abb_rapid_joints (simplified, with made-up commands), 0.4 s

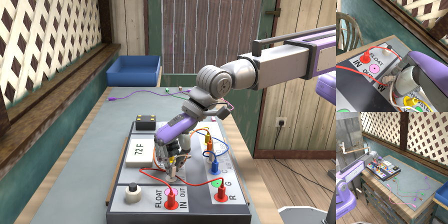R joints -27 85 157 -2 -47 17, 715 360 79, -3 15 -99, 97 24 0, 0, tips 9 39 121, 18 58 122, 6 34 80, -8 29 71, -16 30 62. Torso joints 686. Base. Camera 738 907 467, -2 -92 -40, -100 2 0
MoveAbsJ [-27.0,85.4,157.4,-1.8,-47.3,17.1], v10, fine, tool0;
g_MoveTo 0.0;
Set_thumb [9.4,38.5,120.7];
Set_index [17.7,57.6,121.5];
Set_middle [6.4,34.0,80.0];
Set_ring [-8.2,29.3,70.9];
Set_little [-16.5,29.7,61.6];
Set_torso [686.5];
Set_base [0.0,0.0,0.0];

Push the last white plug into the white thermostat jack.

MoveAbsJ [-25.0,84.7,163.5,8.8,-47.6,-0.2], v150, fine, tool0;
Set_thumb [22.9,80.1,93.2];
Set_index [25.4,17.2,96.6];
Set_middle [6.7,33.0,74.8];
Set_ring [-8.1,28.4,65.4];
Set_little [-15.6,29.9,59.3];
Set_base [-0.1,0.0,0.0];
